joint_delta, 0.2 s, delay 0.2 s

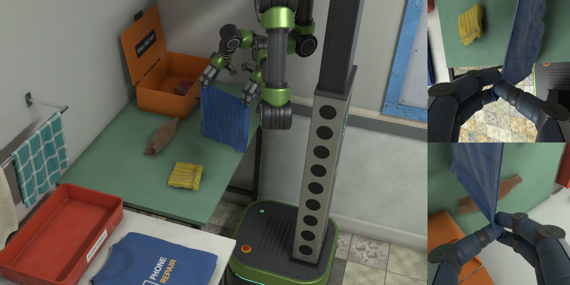R joints -45 -9 120 -22 -107 -33, 394 42 246, 44 44 -78, 7 85 52, 0, tips 0 -4 142, 12 4 145, -12 4 145. L joints -68 -32 140 -1 -95 140, 193 103 246, 27 45 -85, -18 -85 -50, 0, tips 0 3 141, 12 -6 144, -12 -5 144. Torso joints 799. Base. Camera -290 1824 1401, 27 -75 -60, -94 -34 1

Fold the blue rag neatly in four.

R460533477446494420500t500513492i500488494m500489495 L467511503462521633501t500490495i500510495m500510495
